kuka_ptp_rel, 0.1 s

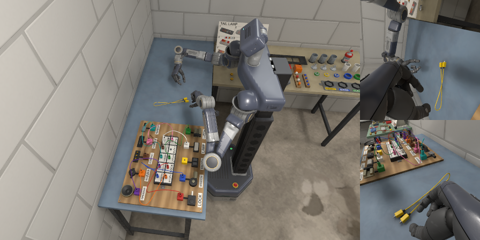R joints 71 55 -68 67 103 -101 -38, 406 -313 112, -49 45 -74, 68 74 0, 13, tips 15 28 124, 15 67 125, 7 44 74, -10 40 66, -22 39 59. L joints 51 62 -74 137 73 -69 -45, 333 18 243, 58 -22 -79, 35 94 0, 13, tips 15 -27 125, 15 -67 126, 6 -43 74, -10 -40 66, -21 -39 60. Torso joints 647. Base. Camera 371 961 1289, 2 -61 -79, -100 -4 0

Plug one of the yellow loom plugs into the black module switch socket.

R: PTP_REL {A1 -0.06, A2 -0.01, A3 -0.02, A4 0.15, A5 -0.03, A6 0.10, A7 0.17}
L: PTP_REL {A1 0.34, A2 -0.11, A3 -0.01, A4 -0.01, A5 0.24, A6 0.03, A7 -0.36}
L: GRIP(13.0)
SET_base({forward -2.3, left -19.0, turn_left -1.34})
